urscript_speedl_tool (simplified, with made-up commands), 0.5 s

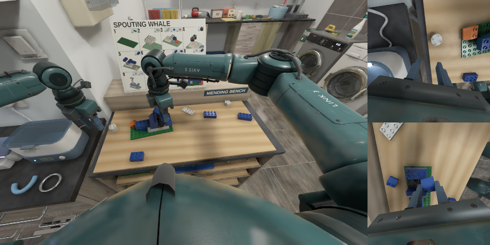R -81 354 353, 0 100 0, 49 -1 -87, 30. L -351 370 313, 0 100 0, 98 0 -21, 38. Base. Head -7 48. Camera 464, 0 74 67, 100 0 0

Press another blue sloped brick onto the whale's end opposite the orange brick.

right: speedl(in_tool([0.028, -0.032, 0.028, 0.00, 0.00, 0.44]), a=5)
right: rq_move(254)
left: speedl(in_tool([0.000, 0.000, 0.000, 0.00, 0.00, 0.00]), a=5)
left: rq_move(166)
set_base([0.000, 0.000, 0.000])
set_head([0.00, 0.00])
